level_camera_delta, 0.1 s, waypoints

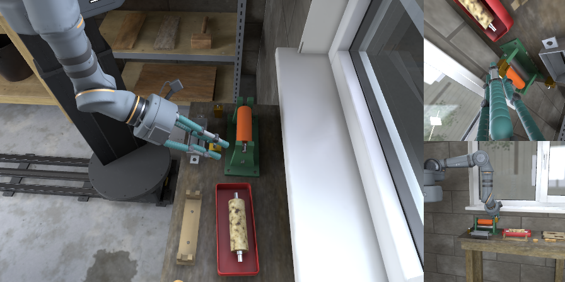R 2 552 372, 81 58 -6, -58 82 5, 26. Camera 702, -2 82 58, 100 2 0

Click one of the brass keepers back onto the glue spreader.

R550474519500499499474
